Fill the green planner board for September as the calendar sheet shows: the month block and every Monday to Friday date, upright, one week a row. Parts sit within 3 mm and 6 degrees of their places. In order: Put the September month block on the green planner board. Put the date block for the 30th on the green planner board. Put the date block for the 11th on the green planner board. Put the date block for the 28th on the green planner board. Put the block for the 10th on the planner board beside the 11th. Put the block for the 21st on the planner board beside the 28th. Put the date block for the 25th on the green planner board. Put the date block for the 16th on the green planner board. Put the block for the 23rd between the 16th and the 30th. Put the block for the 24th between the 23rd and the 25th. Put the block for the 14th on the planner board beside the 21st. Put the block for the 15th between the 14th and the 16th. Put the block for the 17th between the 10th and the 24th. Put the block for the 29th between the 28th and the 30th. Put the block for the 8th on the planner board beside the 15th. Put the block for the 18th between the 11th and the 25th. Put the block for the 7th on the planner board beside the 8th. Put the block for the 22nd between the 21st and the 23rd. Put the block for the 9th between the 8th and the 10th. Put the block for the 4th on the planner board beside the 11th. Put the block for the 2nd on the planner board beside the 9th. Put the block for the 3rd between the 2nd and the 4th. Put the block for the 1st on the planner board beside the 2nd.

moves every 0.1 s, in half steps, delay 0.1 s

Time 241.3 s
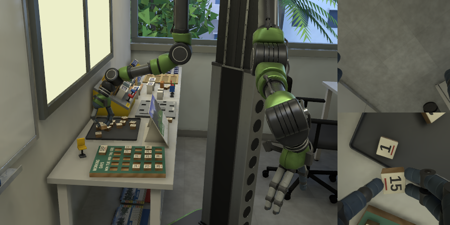C519 R424659651500600501575499567026t500479645i512521646m488521647e516569654 L578622443500600500574500567126t500575645i512426647m488426647e576549515

R580500382497378499500
R579500384497378497500
R579498384497378497500
R579498384497378497500
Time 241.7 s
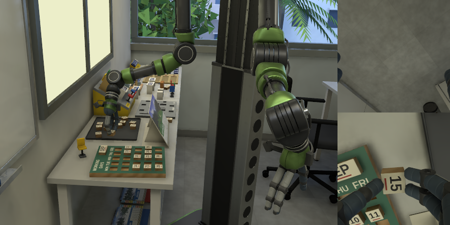C519 R437659631499600501512499599026t500479645i512521646m488521647e519569656 L578622443500600500574500567126t500575645i512426647m488426647e576549515

R581498383497380499500
R581500383499380498500
R581500383499380498500
R579498384499380498500
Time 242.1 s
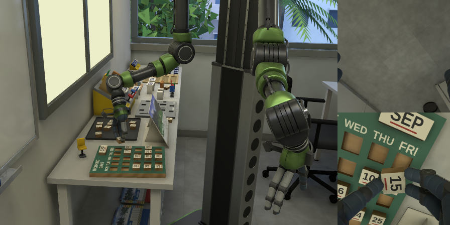C519 R451659611499600501444499583026t500479645i512521646m488521647e514569657 L578622443500600500574500567126t500575645i512426647m488426647e576549515

R578498387498382496500
R573500395501390497500
R559510414501410497500
R545520438499434498500
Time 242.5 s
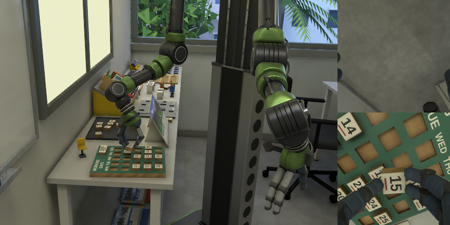C519 R464659591499600500404499527026t500479645i512521646m488521647e505569651 L578622443500600500574500567126t500575645i512426647m488426647e576549515

R526530465499460498500
R513534484
R503526497
hold
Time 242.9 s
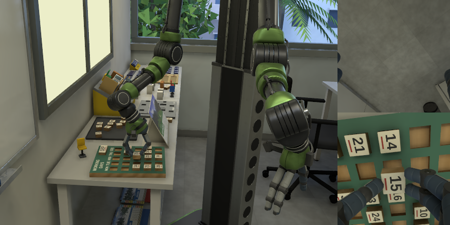C519 R470663583500600500400500497026t500479645i512521646m488521647e500568643 L578622443500600500574500567126t500575645i512426647m488426647e576550516

hold
hold
hold
R501504502498498501500
R501510502498496501500
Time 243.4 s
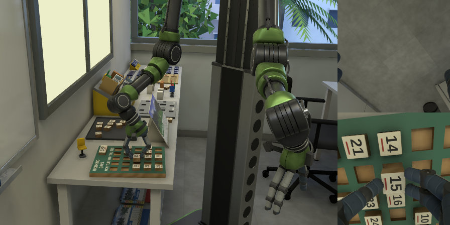C519 R470665582500600500400500497026t500479645i512521646m488521647e499568642 L578622443500600500574500567126t500575645i512426647m488426647e576549516

R501516502
R501518502
R501518502
R501516502
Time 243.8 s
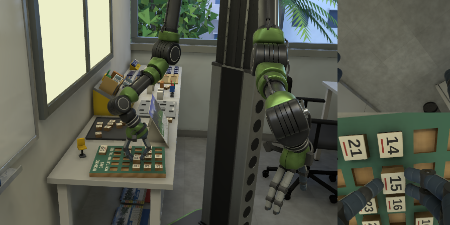C519 R470668582500600500400499495026t500479645i512521646m488521647e498568641 L578622443500600500574500567126t500575645i512426647m488426647e576549516

R502514504
R501512502
R501508502
hold
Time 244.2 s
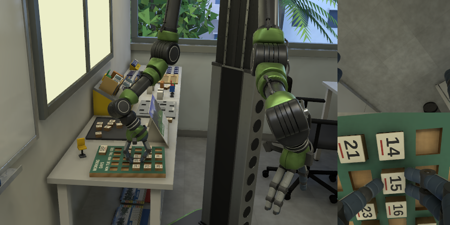C519 R470670582500600499400499495026t500479645i512521646m488521647e497567639 L578622443500600500574500567126t500575645i512426647m488426647e576549516

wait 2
Rt500507498i500494498m500494498
Rt500502499i500498499m500498499
Rt500499500i500501500m500501500
Rt500498500i500502500m500502500
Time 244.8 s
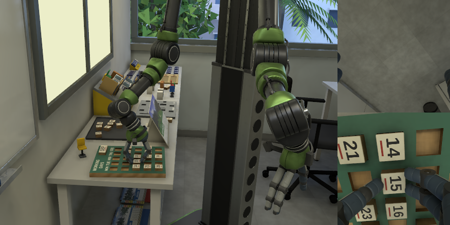C519 R470671582500600499400499495026t500478645i512522646m488521646e497567639 L578622443500600500574500567126t500575645i512426647m488426647e576549516

Rt500498500i500503500m500503500
Ri500502500m500502500
R499498503m500502500
R499486503t500499500
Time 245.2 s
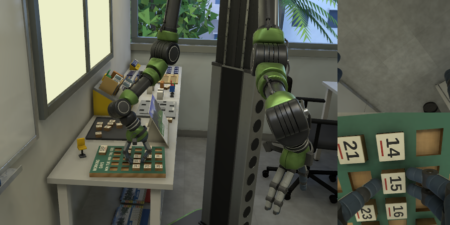C519 R470671582500600499400500495031t500476645i512524646m488524647e497567639 L578622443500600500574500567126t500575645i512426647m488426647e576549516

R500472504t500497500i500503500m500503500
R498454510
R495444519i500502500
R484454546
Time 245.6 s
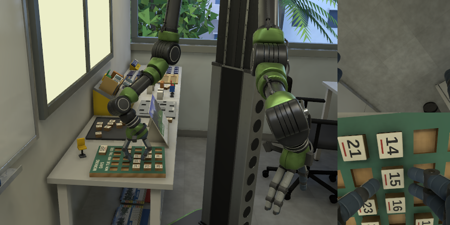C519 R470667582500600499400500495036t500473645i512526646m488526647e499568641 L578622443500600500574500567126t500575645i512426647m488426647e576549516

R472472577
R460490610
R455498636500502500500
R455502651
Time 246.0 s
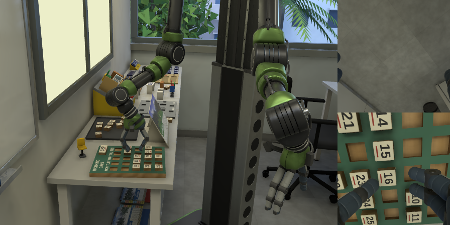C519 R466661593500600499400500495037t500473645i512527646m488527647e503569649 L578622443500600500574500567126t500575645i512426647m488426647e576549516

R460502658
R463502661503502501500
R471504662503504503500
R475504662
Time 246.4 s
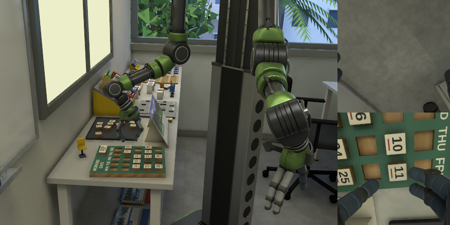C519 R458661619500600498400500496037t500473645i512527646m488527647e510569656 L578622443500600500574500567126t500575645i512426647m488426647e576549515

R482504664502502506500
R487504666502502504500
R492504666503502503500
R496504666504502498500
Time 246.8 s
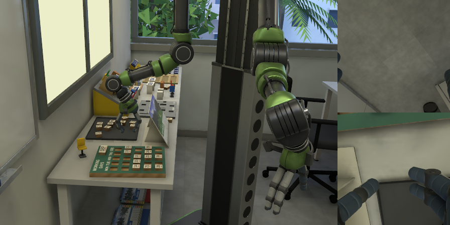C519 R455662647498600498400498498037t500473645i512527646m488527647e516569656 L578622443500600500574500567126t500575645i512426647m488426647e576549515

R500504665
R506504658503502497500
R511506645503502497500
R511510613
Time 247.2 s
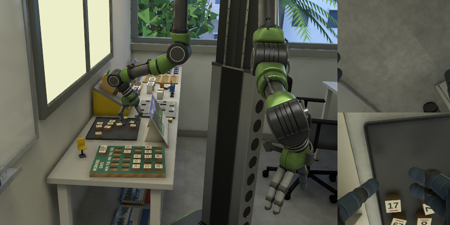C519 R454662674499600498400499500037t500473645i512527646m488527647e512569654 L578622443500600500574500567126t500575645i512426647m488426647e576549515

R508514577
R504512542
hold
hold
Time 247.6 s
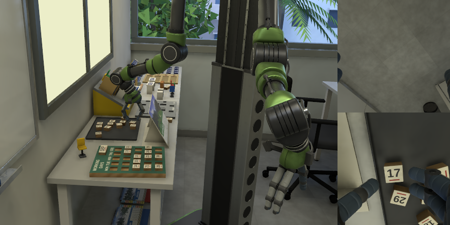C519 R456664689500600499400500500037t500473645i512527646m488527647e507569656 L578622443500600500574500567126t500575645i512426647m488426647e576549515

hold
hold
R501510502
R500522500
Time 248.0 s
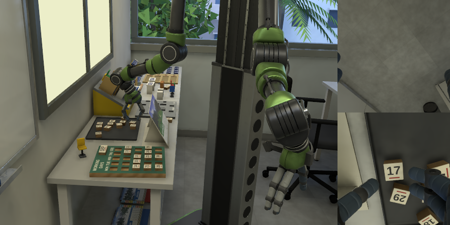C519 R456664690500600500400500500037t500473645i512527646m488527647e507569656 L578622443500600500574500567126t500575645i512426647m488426647e576549515

R500532500
R500536500
R501534502
R501526502t500503500i500496500m500496500
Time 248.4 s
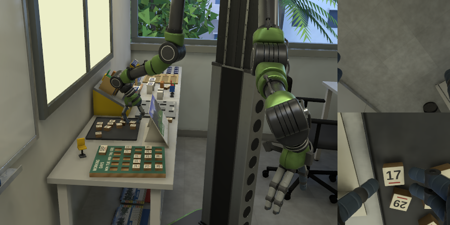C519 R456669690500600500400500500037t500473645i512527646m488527647e505569657 L578622443500600500574500567126t500575645i512426647m488426647e576549515

R501518502t500504500i500495500m500495500
Rm500495500
R501506502t500504500i500495500m500495500
Rt500504500i500495500m500495500
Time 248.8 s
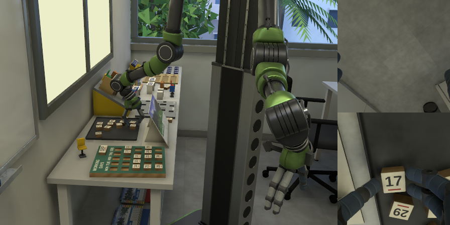C519 R456673690500600500400500500030t500476645i512523646m488523647e502569658 L578622443500600500574500567126t500575645i512426647m488426647e576549515

Rt500499500i500499500m500499500
R501498502t500503499i500498499m500497499
R501486502t500507498i500495498m500494498
R501470502t500511496i500492497m500492497
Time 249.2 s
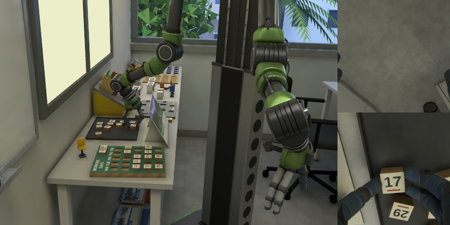C519 R456673690500600500400500500027t500477645i512521646m488521647e502569658 L578622443500600500574500567126t500575645i512426647m488426647e576549515

R500446500500502500500t500510497i500493498
R499430492501504502500t500510497i500492498m500492498
R493436473502514506500
R489454448502526510500
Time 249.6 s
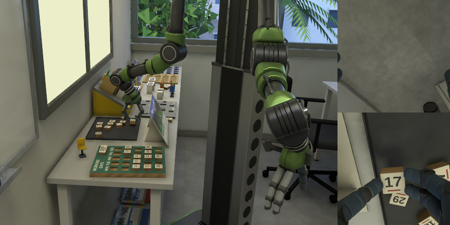C519 R455664689499600500400499502025t500478645i512520646m488520646e507569656 L578622443500600500574500567126t500575645i512426647m488426647e576549515

R481476413502544510500
R473490383499558507500
R474496361494568502500
R477498351492574497500
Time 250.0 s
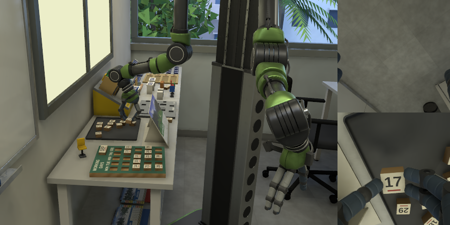C519 R452659673494600503404494528025t500478645i512520646m488520647e513569653 L578622443500600500574500567126t500575645i512426647m488426647e576549515

R485498346491578493500
R492498343492582490500
R503498342493582494500
R514498342495582498500
